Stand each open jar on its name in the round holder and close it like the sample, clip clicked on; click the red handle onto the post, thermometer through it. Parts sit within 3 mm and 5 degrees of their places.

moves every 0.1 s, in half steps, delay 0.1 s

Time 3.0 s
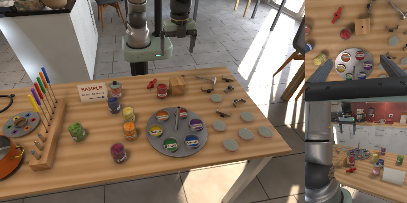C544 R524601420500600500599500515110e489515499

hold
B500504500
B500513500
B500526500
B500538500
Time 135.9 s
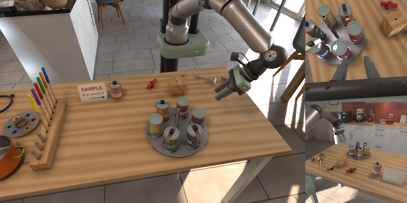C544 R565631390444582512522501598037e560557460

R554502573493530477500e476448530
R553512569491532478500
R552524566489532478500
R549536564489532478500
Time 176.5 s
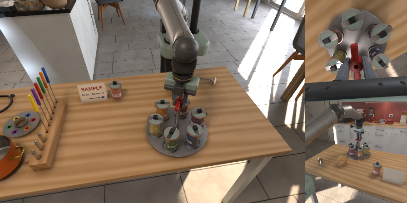C544 R523630372500600500593500463027e512559461

R501530502
R500526500
R497518499
R500518500
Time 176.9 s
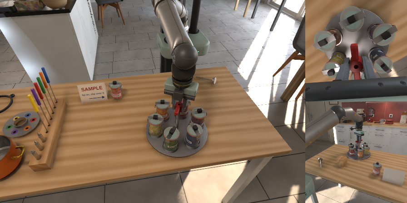C544 R523635372500600500593500464027e511561460

R500520500
R500526500
R500530500
hold
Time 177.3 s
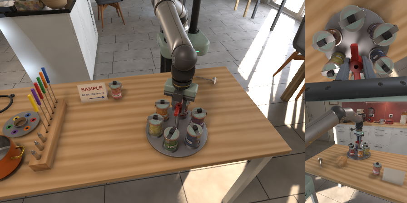C544 R523637372500600500593500463027e511561460

hold
R498520501
R498510501
R498502501
R500496500
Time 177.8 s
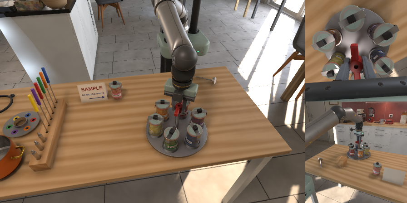C544 R523637372500600500593500463027e511561460

hold
R498496501500500500500
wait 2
R500496500500500500517
hold
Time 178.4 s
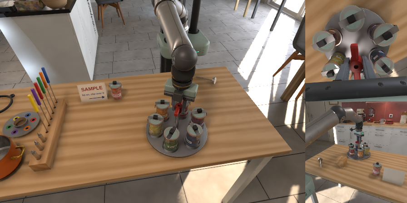C544 R524637372500600500593500463027e511561460

R500496500
hold
hold
hold
R500488500
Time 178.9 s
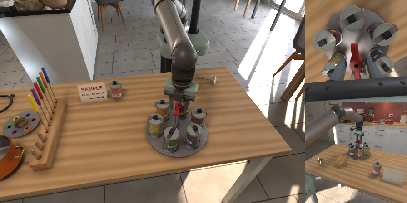C544 R523636372500600500593500463044e511561460

R500472500
R504456507504494499500
R511450515508488498514
R525456532510482497500
